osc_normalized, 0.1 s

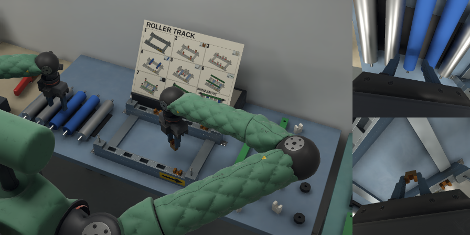R 635 -166 92, 1 -1 -100, -42 -91 0, 29. L 623 345 87, 0 0 -100, 1 -100 0, 57. Base. Camera -390 -682 1322, 65 32 -69, 43 -90 -1

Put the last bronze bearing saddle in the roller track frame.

[-0.078, 0.126, 0.006, -0.003, -0.004, 0.092, 0.64, 0.000, 0.003, -0.001, 0.000, 0.000, 0.000, -0.03, 0.000, 0.000, 0.000]
